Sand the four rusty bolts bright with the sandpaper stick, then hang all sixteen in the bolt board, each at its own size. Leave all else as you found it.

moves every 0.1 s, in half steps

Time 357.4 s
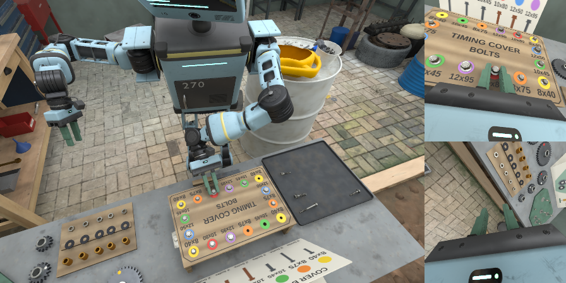C550 R374648370505591458494459409033e344605466 L501678336530549418406499465023e551615384

hold
hold
L501498498
L502488499
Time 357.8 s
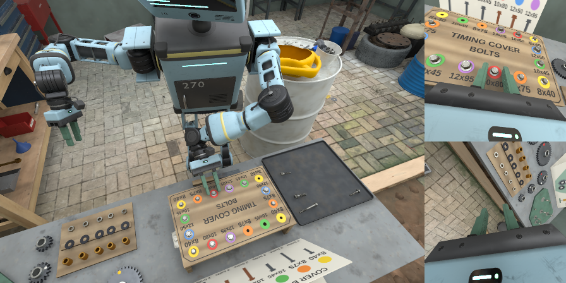C550 R374648371505591458494459409033e344605466 L501678337530549419406499465031e551614384

L507476498
L523462494501498504500
L539452488504494509500
L556456485508488517500
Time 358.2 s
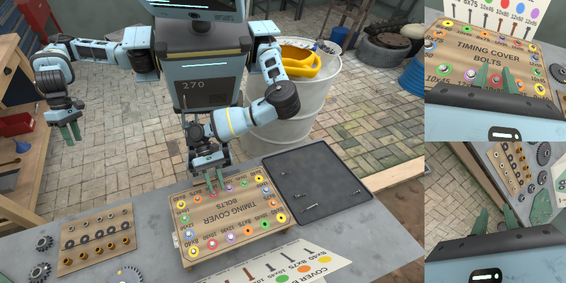C550 R374648371505591458494459409033e344605466 L504672336530550419407498464031e558609384

L565466484511482526500
L571474485513480529500e580480517
L573480486513480529500e581482522
L573484484513480529500
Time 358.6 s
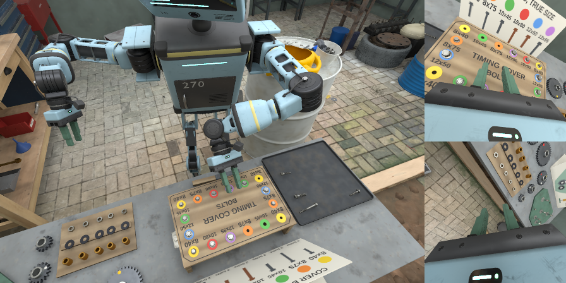C550 R374647371505591458494458409033e344604466 L520664332529564429415482450031e575605388

L575492484514480529500
L575490484513480529500
L577494487513480529500
L574498488513480529500e567502536
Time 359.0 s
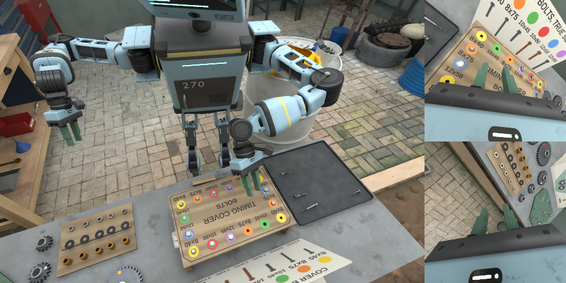C550 R374648371505591458494459409033e344604466 L536662329523576440429471436031e592606395

L577500487513480529500e562502539
L575502486513480529500e557506540
L576502489512480531500e551508538
L574508490514480529500
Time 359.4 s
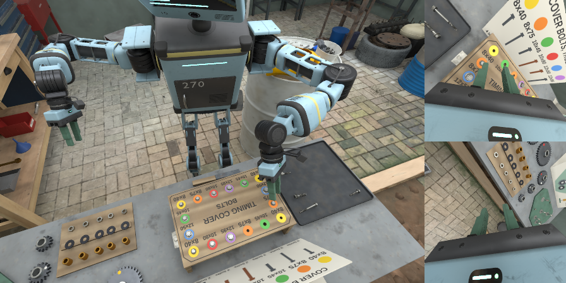C550 R374648371505591458494459409033e344604466 L553662326513586450447463423031e605607403

L574506490513480529500
L574508490513480529500
L575512493513480529500
L574514495513480529500
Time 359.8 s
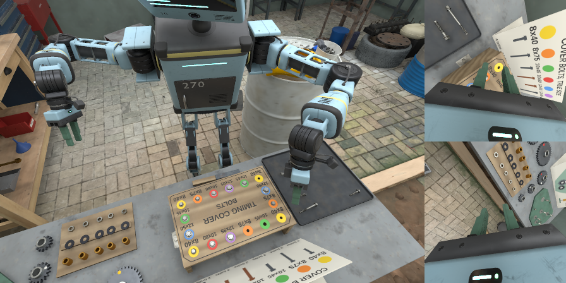C550 R374647371505591458494459409033e344605466 L569664324500592460468462413031e612610410

L572518496513480529500
L572520496513480529500
L571524500513480529500
L570528502513480529500
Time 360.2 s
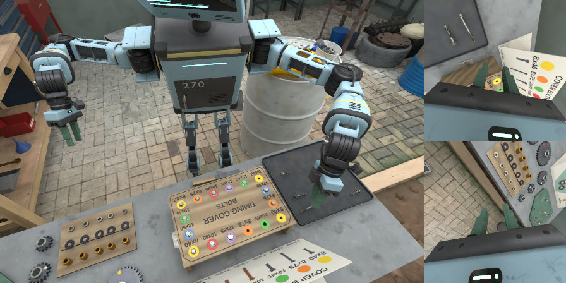C550 R374648371505591458494459409033e344605466 L585668324485593468490466407031e617614415

L567530505513480529500
L564536510513480529500e505518510
L560542515513480529500
L553550519513480529500
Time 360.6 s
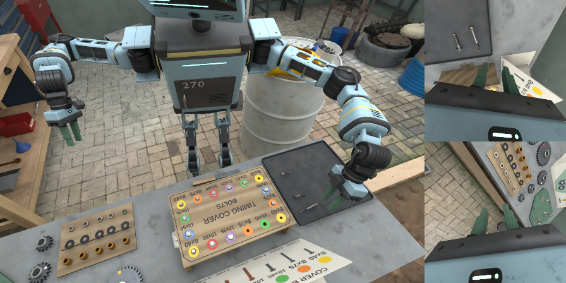C550 R374647371505591458494459409033e344604466 L599676326469591473511475404031e618619417

L542556527513480529500
L530558534513480529500
L518560539513480529500
L503558538513482529500
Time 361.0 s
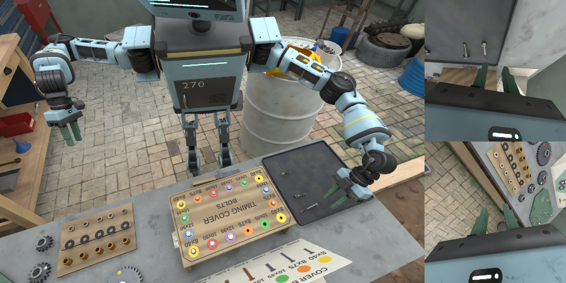C550 R374648371505591458494459409033e344604466 L606689333453585475529489405031e619627421

L494548534511482526500
L493534525509486519500
L496518515505492512500
L498508508502496507500
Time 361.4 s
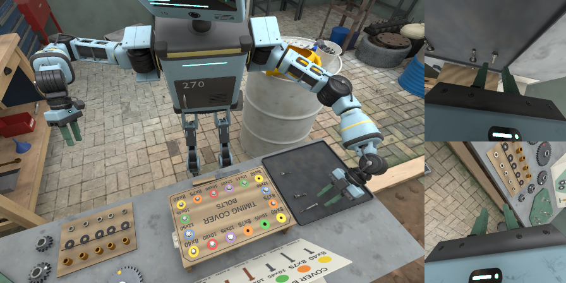C550 R374647371505591458494459409033e344604466 L605696338443578475539500408031e619632424

hold
hold
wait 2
L498500499
Le499510504
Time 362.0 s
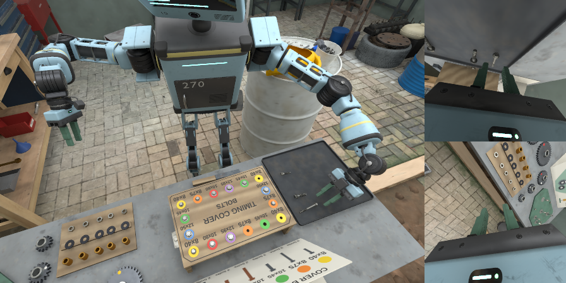C550 R374648371505591458494459409033e344604466 L605697338442578475540500408031e619632424

Le496520505
Le494524505
Le494522505
Le493522504
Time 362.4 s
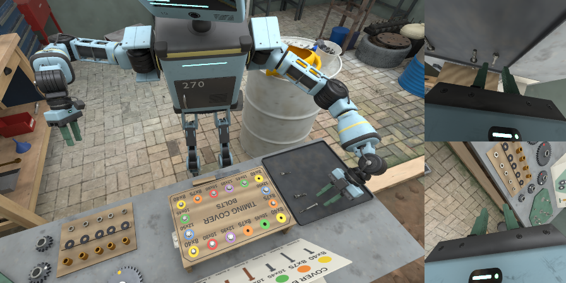C550 R374648371505591458494459409033e344604466 L605697338442578475540501408031e618637425

Le493522504
Le491522504
Le491524502
Le489522501
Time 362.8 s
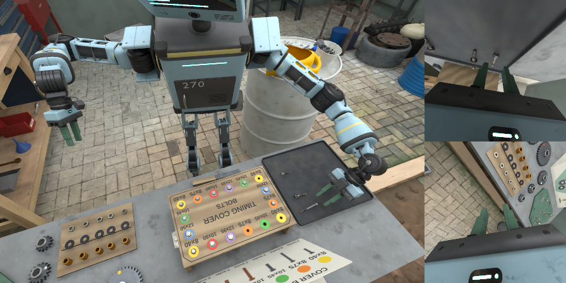C550 R374648371505591458494459409033e344604466 L605697338442578475540501408031e617642426

Le487524500
hold
hold
hold
L494512498
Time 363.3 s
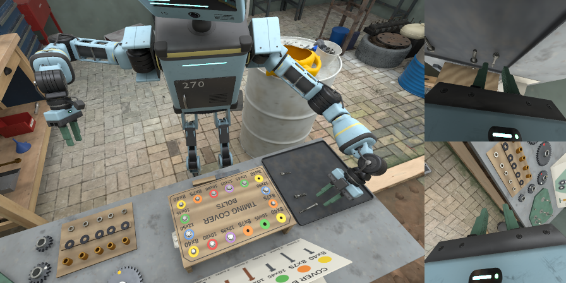C550 R374648371505591458494459409033e344604466 L605697338442578475540501408031e615645426

L488526497498498499500
L485534496
L487534496
L488530497
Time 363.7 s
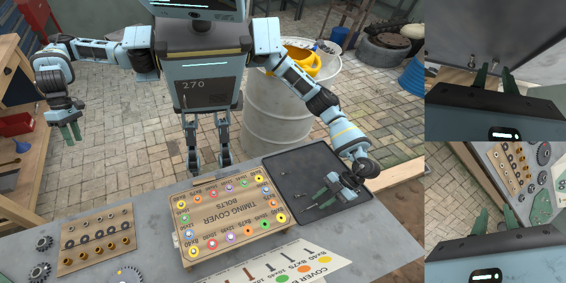C550 R374648371505591458494459409033e344604466 L603702338442578474541500409031e613648425

L494522498
L496512499
L498506499
hold
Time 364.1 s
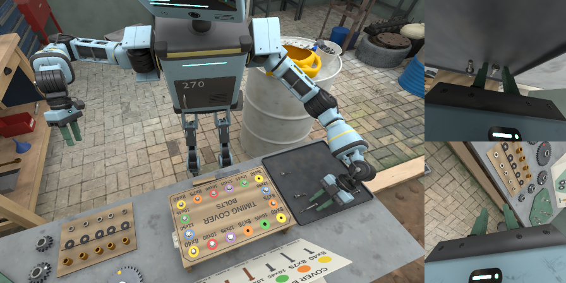C550 R374648371505591458494459409033e344604466 L601706337443578474541500409031e612649424

hold
L500498500500500500469
hold
hold
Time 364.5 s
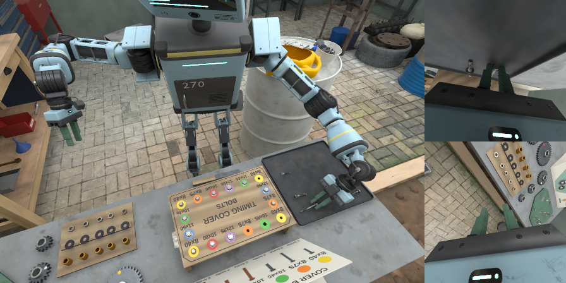C550 R374648371505591458494459409033e344604466 L601706337443578474541500409015e612649424

hold
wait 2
L500488500
L500472500501500498500
L499448498498504493500
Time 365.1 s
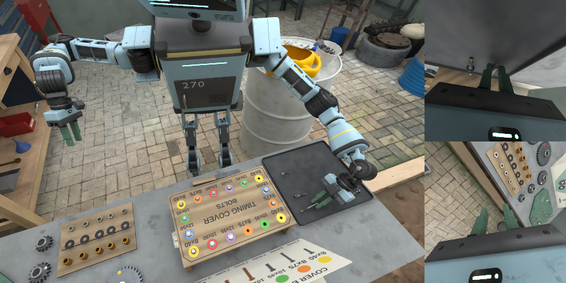C550 R374648370505591458494459409033e344604466 L601705337443578474541500409015e613648425

L495430496498508487500
L492418498498512479500
L489416495496516470500
L483418493495520467500
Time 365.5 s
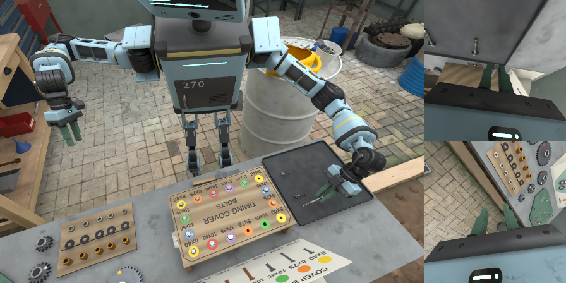C550 R374647371505591458494459409033e344604466 L600687336454586477532492406015e618640426

L476418489497520468500
L471422485496518470500
L465426484496518470500
L457430481495518467500
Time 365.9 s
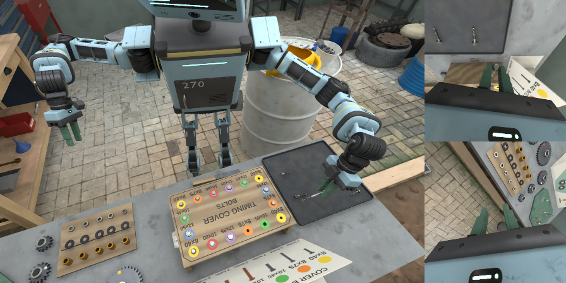C550 R374648371505591458494459409033e344604466 L595672334470593479518484403015e617632421

L452432480495520467500
L445440476497520468500
L441444474497518468500
L437452473495518467500
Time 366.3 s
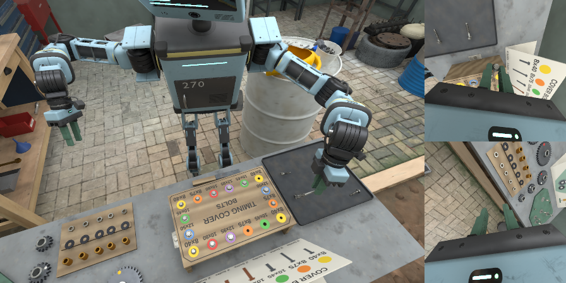C550 R374648371505591458494459409033e344604466 L582656329494598479497478402015e610625410

L434458470494518469500
L428466469494518469500
L426470468495518467500
L424478468495520467500
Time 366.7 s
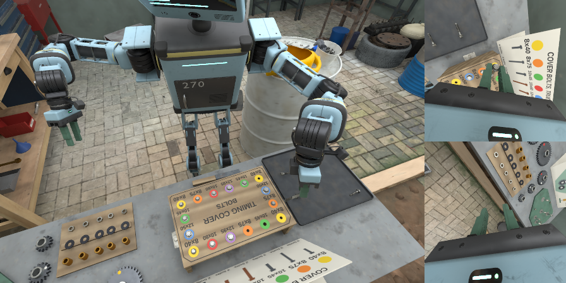C550 R374648371505591458494459409033e344604466 L569649323512596475481477405015e598619399

L424484468495520467500
L424492468495518467500
L422496467496518470500
L423504465496518470500
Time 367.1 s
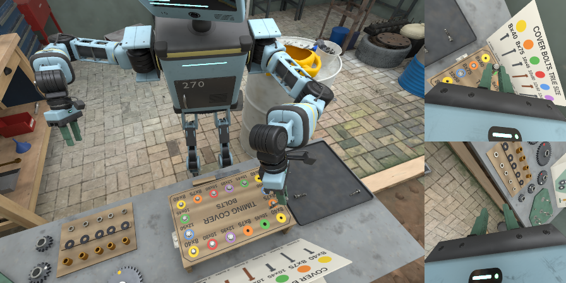C550 R374648371505591458494459409033e344604466 L550646315533589469460483410015e581615390

L423512465495518467500
L426524468495520467500
L431532472494520469500
L445540476494518469500
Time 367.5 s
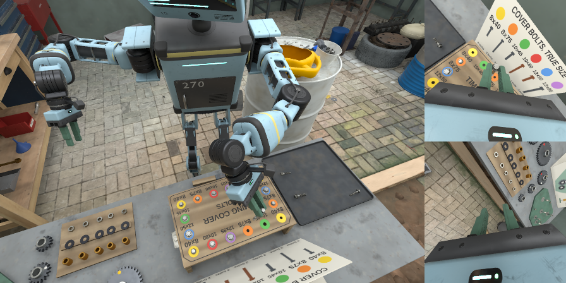C550 R374648371505591458494459409033e344604466 L534651308548578460445492417015e561614385

L461544483496516472500e443508496
L480538490496514478500e469504499
L493524494498508487500
L499512498499504496500
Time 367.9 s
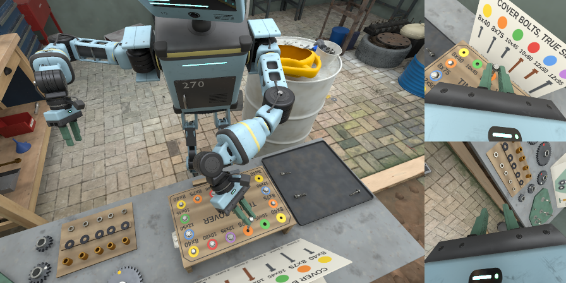C550 R374647371505591458494458409033e344604466 L528658305557567453437500423015e552616384

hold
hold
hold
hold
L502510501
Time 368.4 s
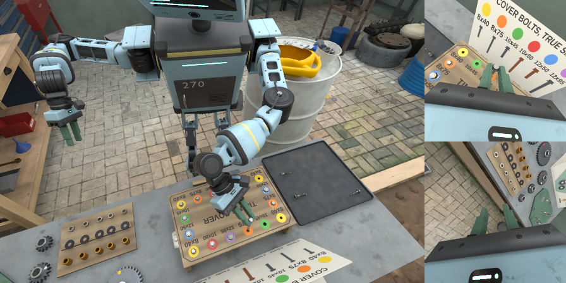C550 R374648371505591458494459409033e344604466 L528659305557567453436500423015e553616384

L502522499499500498500
L502526499
L500522500
L500530500
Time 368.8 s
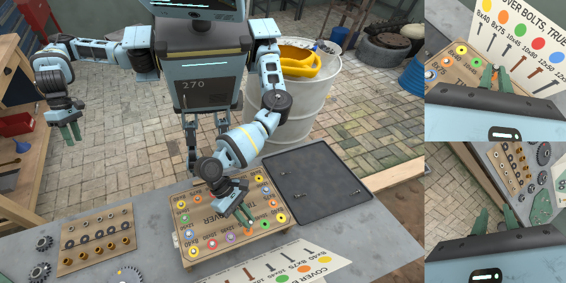C550 R374648370505591458494459409033e344604466 L529665305557567452436500423015e552619385

L500542500
L500552500
L500554500
L499544502
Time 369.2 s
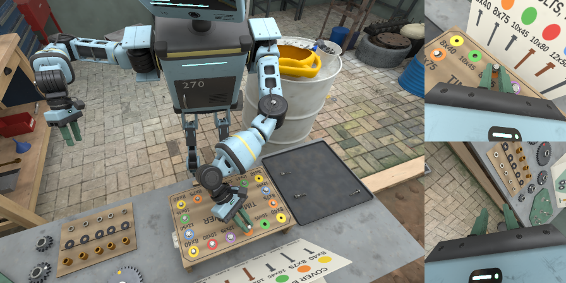C550 R374648370505591458494459409033e344604466 L529676305558567452436500423015e550625386

L499526502
L500512500
hold
hold
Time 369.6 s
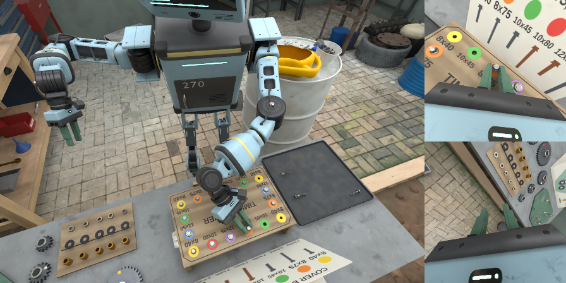C550 R374647371505591458494459409033e344604466 L529678305557567452436500423015e549627386

L500500500500500500512
hold
hold
hold
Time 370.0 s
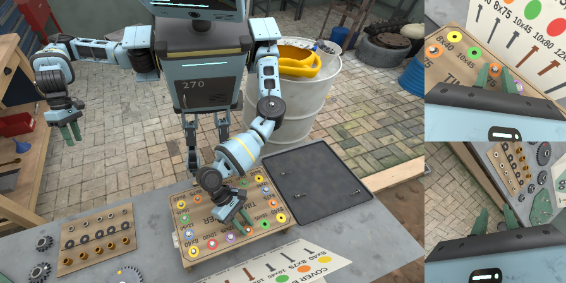C550 R374648371505591458494459409033e344604466 L529678305557566452436500423027e549627386

L499498502
L501486504
L504470507
L522450519501496504500
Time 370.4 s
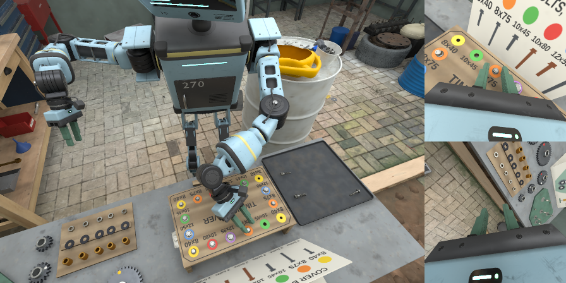C550 R374648370505591458494459409033e344604466 L529674306557567452436500423027e551625386

L541440533504492509500
L562444543504482516500
L574458553506476523503
L582472555507472525500
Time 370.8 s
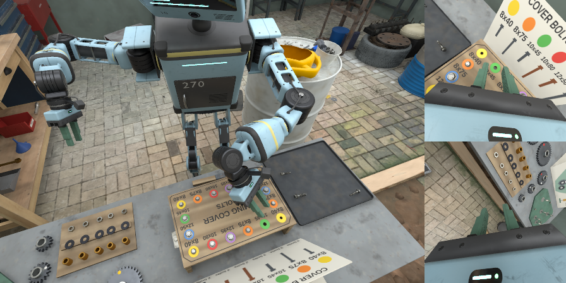C550 R374648371505591458494459409033e344604466 L543663316553575462447494415030e570619387

L586482556507470527500
L588494557507470527500e596486534
L588502557507472525500e595486540
L586512556507472525500e589502547
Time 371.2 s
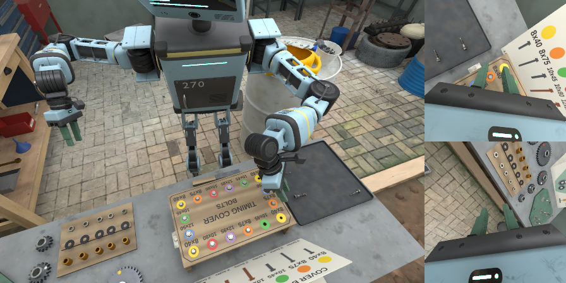C550 R374648371505591458494459409033e344604466 L562662328544586476468490406030e590617394

L584524556507470527500e584516554
L582532553507470527500
L579544550507472527500
L570558545507472527500
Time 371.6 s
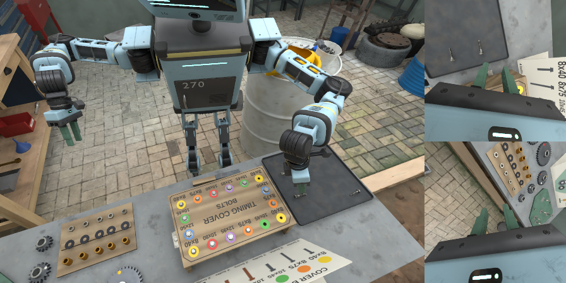C550 R374647371505591458494459409033e344604466 L579670340529595488491490401030e607621406

L561568541507472525500
L550580535505472524500
L538588528505472524500
L524586519505474524500
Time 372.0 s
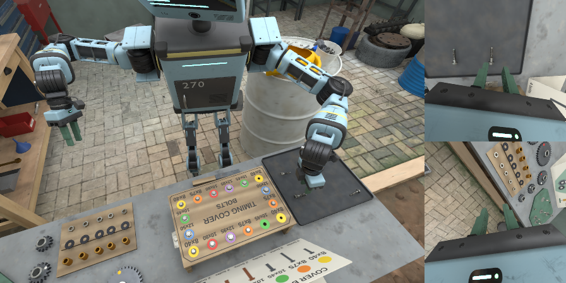C550 R374647371505591458494459409033e344604466 L588685346514599496510494401030e615629417

L511576512505476524500
L503556505503482518500
L499534502501488511500
L498514501501494504500
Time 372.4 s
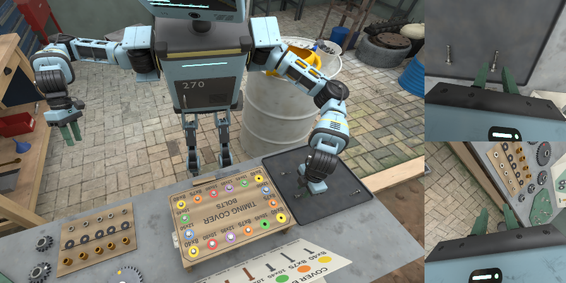C550 R374647370505591458494459409033e344604466 L590698347500600500525499403030e616634420

hold
hold
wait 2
L500514500
L498528499500502500500
